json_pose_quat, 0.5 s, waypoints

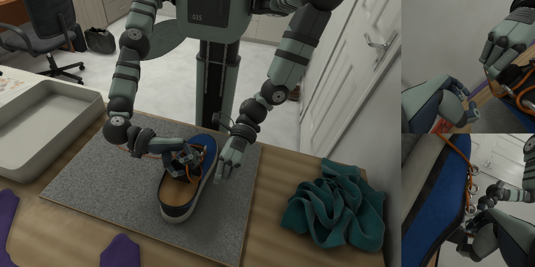R 633 114 121, 53 73 -42, -71 66 24, 7, tips 14 25 90, 15 54 92, 5 36 61, -8 34 55. L 632 182 115, 54 -17 -83, -84 0 -54, 7, tips 15 -25 91, 15 -54 92, 5 -36 62, -8 -34 55. Base. Camera 939 224 582, -68 -19 -71, -30 95 3
{"right": {"position": [0.633, 0.114, 0.121], "rotation": [0.441, -0.277, 0.797, 0.306], "gripper": 0.007, "thumb": [0.014, 0.025, 0.090], "index": [0.015, 0.054, 0.092], "middle": [0.005, 0.036, 0.061], "ring": [-0.008, 0.034, 0.055]}, "left": {"position": [0.632, 0.182, 0.115], "rotation": [0.140, -0.659, 0.692, -0.260], "gripper": 0.007, "thumb": [0.015, -0.025, 0.091], "index": [0.015, -0.054, 0.092], "middle": [0.005, -0.036, 0.062], "ring": [-0.008, -0.034, 0.055]}, "base": [0.000, 0.000, 0.000]}

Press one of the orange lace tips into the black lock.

{"right": {"position": [0.634, 0.113, 0.146], "thumb": [0.014, 0.026, 0.090], "index": [0.014, 0.053, 0.092], "middle": [0.005, 0.036, 0.063], "ring": [-0.008, 0.034, 0.054]}}
